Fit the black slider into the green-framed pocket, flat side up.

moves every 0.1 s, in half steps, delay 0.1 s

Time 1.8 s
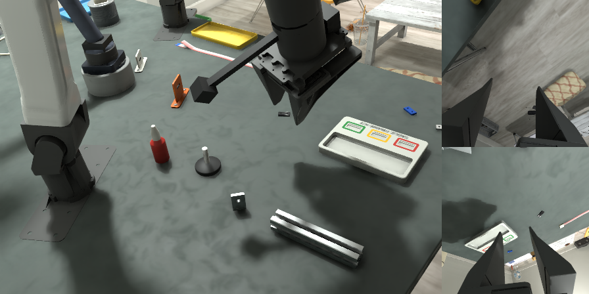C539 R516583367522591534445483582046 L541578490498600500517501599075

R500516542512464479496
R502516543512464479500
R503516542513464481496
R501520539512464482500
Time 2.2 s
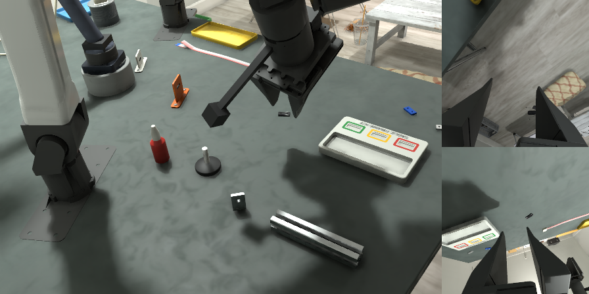C539 R516586375524585547425485565038 L541578490498600500517501599075

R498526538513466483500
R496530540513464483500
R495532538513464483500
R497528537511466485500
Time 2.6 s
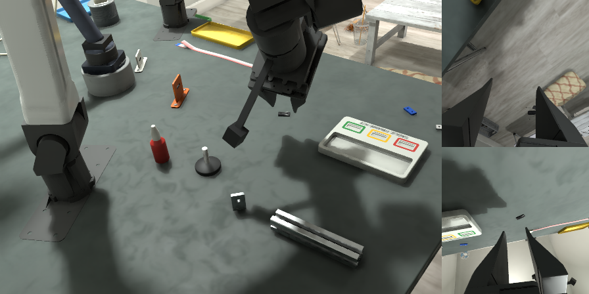C539 R516590383521578559411491544034 L541578490498600500517501599075

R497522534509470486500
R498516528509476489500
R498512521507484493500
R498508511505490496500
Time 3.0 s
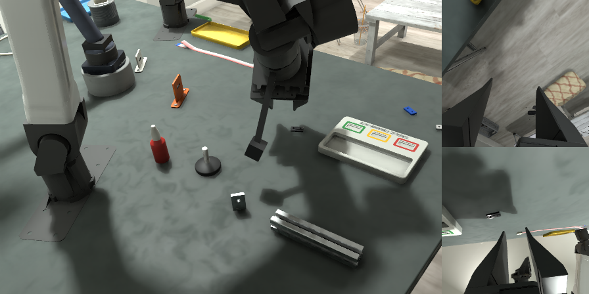C539 R516595389515571569403499523034 L541578490498600500517501599075

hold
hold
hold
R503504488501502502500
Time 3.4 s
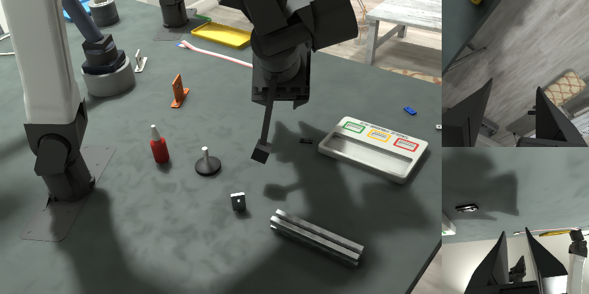C539 R516596391514569571402501517034 L541578490498600500517501599075

R509504471501504502500
R513502453500506500500
R521500440500508500500
R525500433500508500500
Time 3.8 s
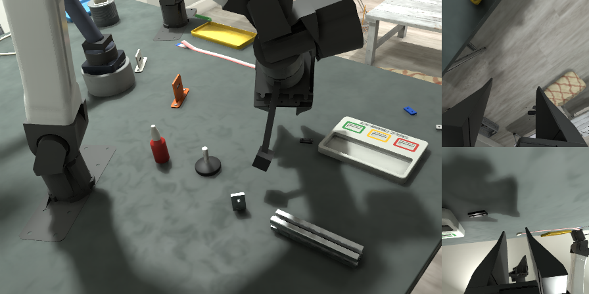C539 R517596387514569571402501519034 L541578490498600500517501599075

R528498436500506500500
R521498450500506500500
R514498468
R507500485503502500500
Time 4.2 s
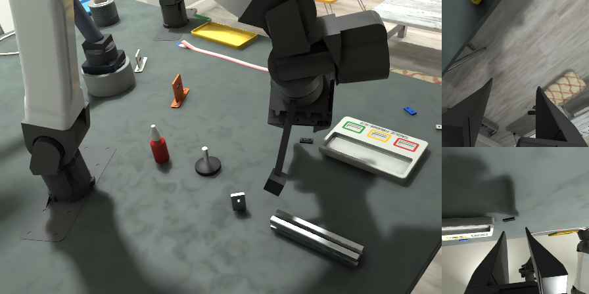C539 R522596374519570569403501525034 L541578490498600500517501599075

R504500495
hold
hold
R498508501
R497514502498500501495
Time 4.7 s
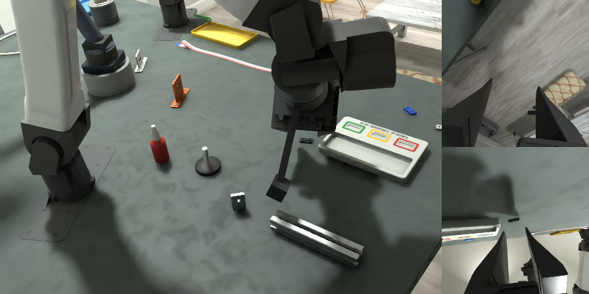C539 R523596372519569570403501526034 L541578490498600500517501599075

R497518502
R497520507
R497522510
R497522507
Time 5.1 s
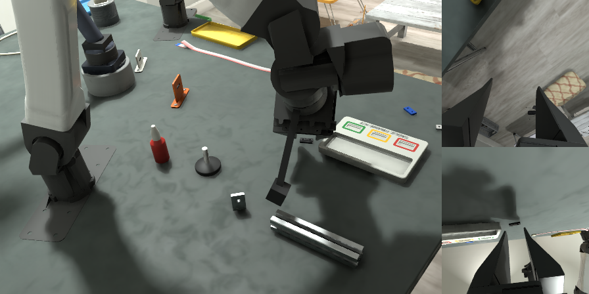C539 R523598372520569569403502526029 L541578490498600500517501599075

R498518504
R498514501498500501497
R498512501498500501497
R498512501500500500484
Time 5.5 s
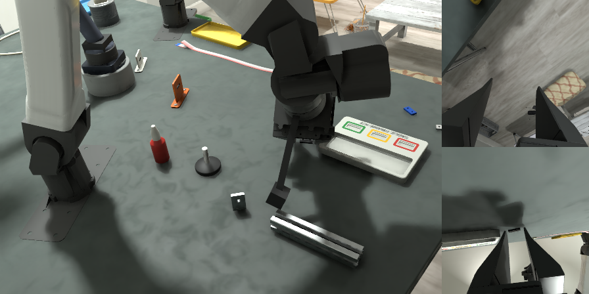C539 R523601373519570569403501526029 L541578490498600500517501599075

hold
R496514501500500503500
R495514504
R495512504500500503492
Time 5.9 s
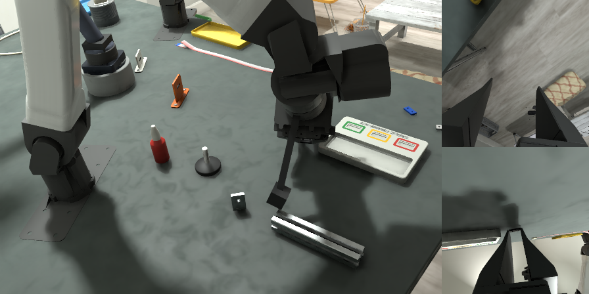C539 R523601373520569569404502526019 L541578490498600500517501599075

hold
hold
R497500500498500501500
R499486498496500501500
R498480501491500501500
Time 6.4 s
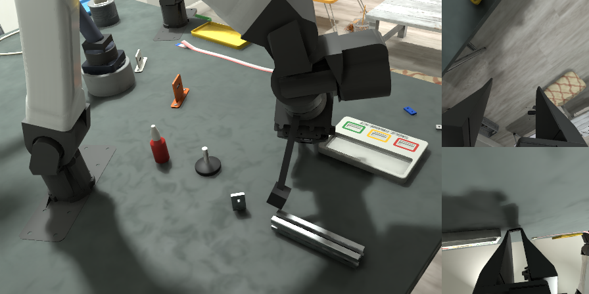C539 R523601373520570569404502526019 L541578490498600500517501599075

R501476502484500502500
R503476500475502503500
R503478500469502505500
R498486501464502508500
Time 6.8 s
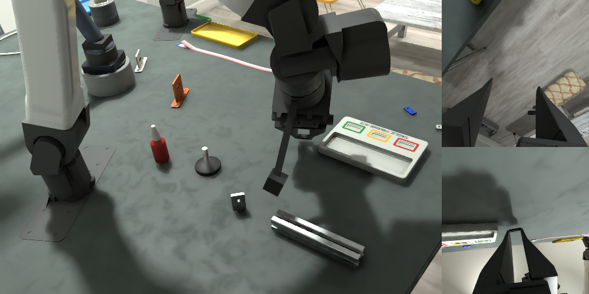C539 R522598373518577561403502526019 L541578490498600500517501599075

R494494499461500511500
R493496497461500511500
R494496499461502511500
R496496501461502511500
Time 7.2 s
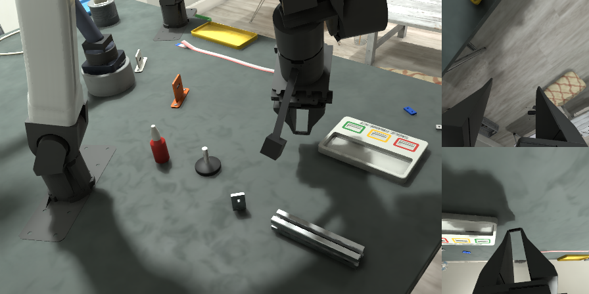C539 R521596373513591540403502526019 L541578490498600500517501599075

R496498501459500512500
R497500500459500512500
R494500499461502511500
R494500499461502511500
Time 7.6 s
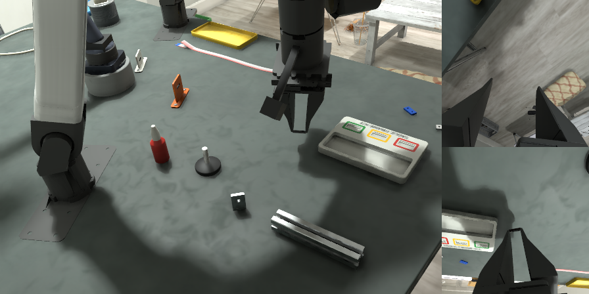C539 R520596373506599513403502526019 L541578490498600500517501599075

R494500499461500511500
R497502500461500511500
R496504501460500509500
R496506501460500509500
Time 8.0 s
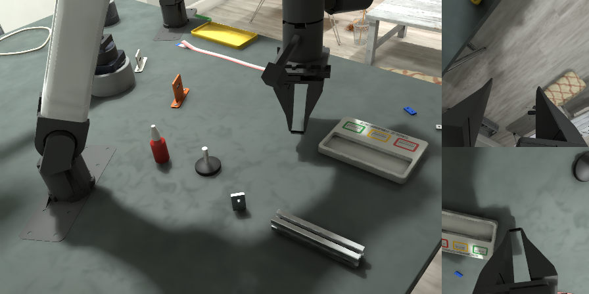C539 R519596373499599487403502526019 L541578490498600500517501599075

R494508502461500511500
R494508499463502510500
R494510499464502508500
R496514498471500508500
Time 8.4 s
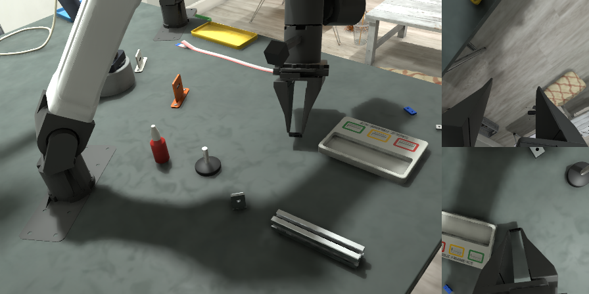C539 R518597373493593464403503526019 L541578490498600500517501599075

R498518501479500505500
R501520504487500502500
R501520509493500500510
R501512512498500501505
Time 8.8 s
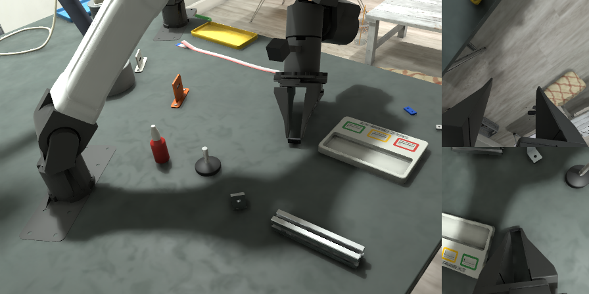C539 R518601374489585448403503526019 L541578490498600500517501599075

R499508513500500503500
R502506516
R503504518501500502503
R503504515
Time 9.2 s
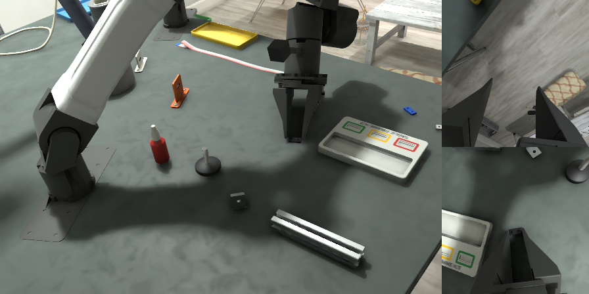C539 R518602376488584447403502526024 L541578490498600500517501599075

R503504510
hold
R501504504500502500500
hold
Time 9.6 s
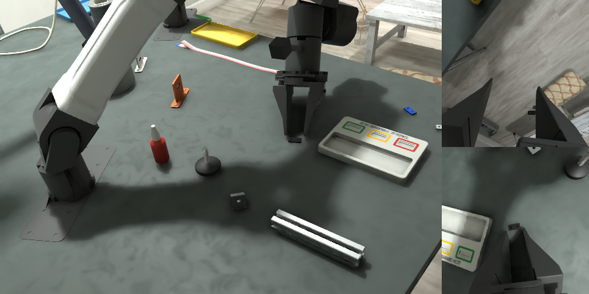C539 R518602377488584447403502525027 L541578490498600500517501599075

hold
R500500500506500498500
R500494497510500497500
R500490497518500494500
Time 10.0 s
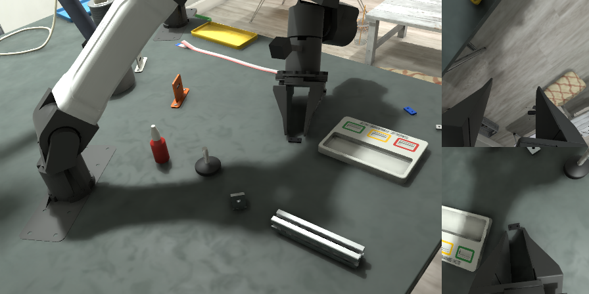C539 R518602377488584447403502526027 L541578490498600500517501599075

R502490496524500492503
R503488493527500490500
R501488494532500489500
R500488493535500490500
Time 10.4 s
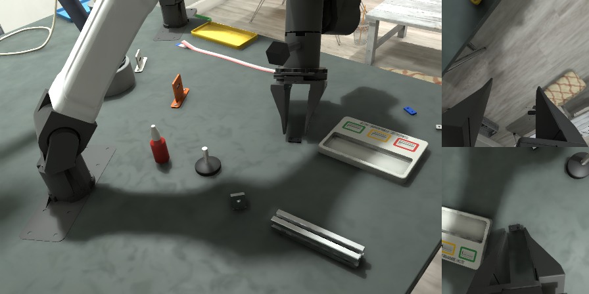C539 R519600376492591460403503526030 L541578490498600500517501599075

R500490493535498490503
R500494493535498490500
R498496494535498490500
R498496494535498490500
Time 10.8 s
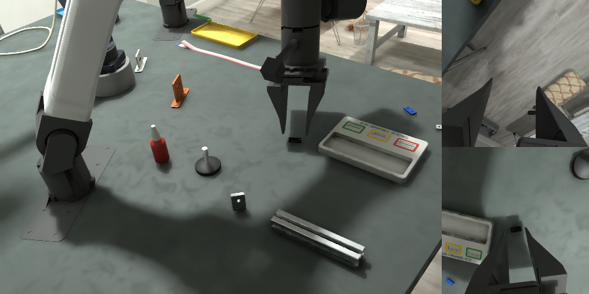C539 R519599374498598482403503526033 L541578490498600500517501599075

R498494494535498490500
R499496496530500491500
R499498496527500493500
R500498497520498493500
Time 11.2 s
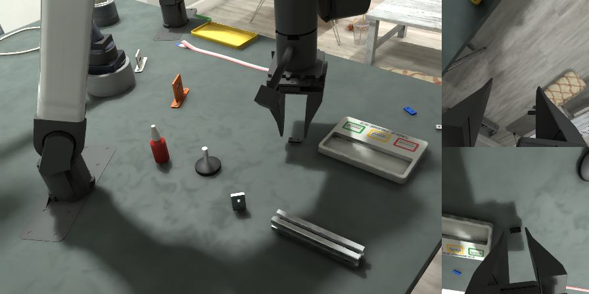C539 R518598373504600505404503526033 L541578490498600500517501599075

R499498498514498495500
hold
hold
hold
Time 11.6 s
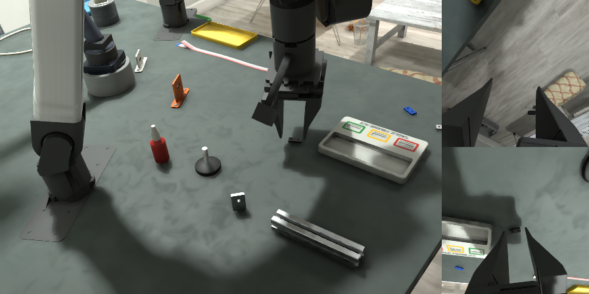C539 R518598373507599515403503526033 L541578490498600500517501599075

R500506500503500500500
R498514501501502502497
R498518501501502502500
R500520500
